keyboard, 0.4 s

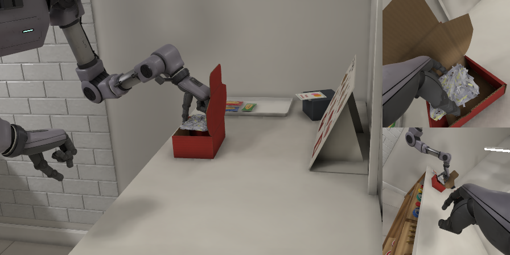R -313 428 986, 32 92 23, 52 -37 77, 13, tips 15 27 124, 22 66 125, 5 44 74, -11 40 66, -27 38 59. L -12 501 1457, 0 100 0, -93 0 37, 58, tips 15 4 125, 25 -94 126, 5 -44 63, -12 -42 56, -28 -39 52. Base. Camera 588, -3 34 94, 100 8 0

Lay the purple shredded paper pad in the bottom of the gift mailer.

L> d1 f46 s1 x15
